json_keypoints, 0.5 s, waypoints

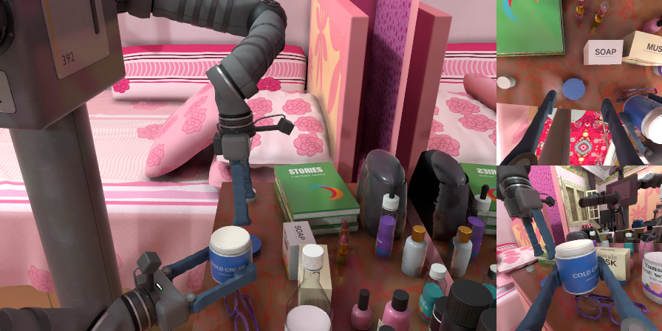R 410 -147 100, 64 77 0, 77 -64 0, 68. L 396 5 119, 8 -5 -100, 13 -99 6, 94. Camera 566 -723 598, -19 87 -46, 98 21 -1
{"right": {"points": [332.6, -238.4, 99.8, 376.4, -118.3, 99.9, 443.4, -174.8, 100.1]}, "left": {"points": [386.5, 11.1, 238.5, 403.4, -51.2, 122.4, 388.7, 61.7, 115.7]}}

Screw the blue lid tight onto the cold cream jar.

{"right": {"points": [332.5, -238.3, 100.2, 380.0, -121.3, 100.3, 439.8, -171.8, 100.5]}, "left": {"points": [393.8, 18.2, 151.2, 418.2, -33.1, 31.1, 369.6, 70.0, 31.3]}}
